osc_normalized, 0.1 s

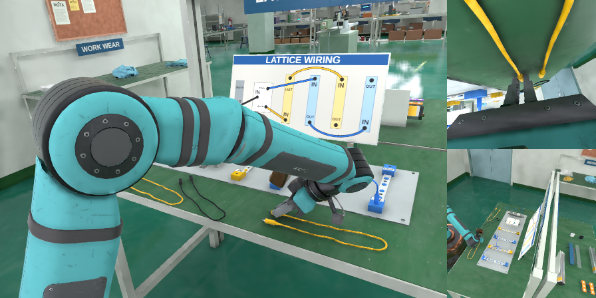R 683 -237 13, 12 74 -67, -99 16 0, 10. Camera -28 -393 503, 85 36 -39, 35 -93 -9

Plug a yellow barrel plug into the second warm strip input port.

[0.000, -0.003, 0.068, -0.024, 0.006, 0.000, 0.99]
